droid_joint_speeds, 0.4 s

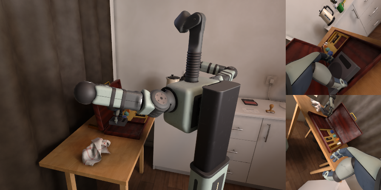R joints 153 84 39 118 61 -22 -103, 403 -311 164, -1 1 -100, 58 81 0, 40, tips 13 13 104, 20 66 105, 5 66 105, -8 34 55. L joints 134 67 38 128 36 -3 -83, 415 210 108, -1 0 -100, -63 78 1, 65, tips 13 -2 105, 20 -79 106, 5 -79 105, -9 -35 47. Torso joints 720. Base. Camera -466 706 637, 74 -58 -34, -61 -79 1

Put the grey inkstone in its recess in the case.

[0.00, 0.01, 0.00, 0.00, 0.01, 0.00, 0.00, 0.50, 0.000, 0.000, 0.000, 0.000, 0.000, 0.000, 0.000, 0.000, 0.000, 0.000, 0.000, 0.000, -0.39, -0.86, 0.33, -0.19, -0.28, 0.24, 0.61, 0.38, 0.000, 0.000, 0.000, 0.000, 0.000, 0.000, 0.000, 0.000, 0.000, 0.000, 0.000, 0.000, 0.000, 0.000, 0.000, 0.000]
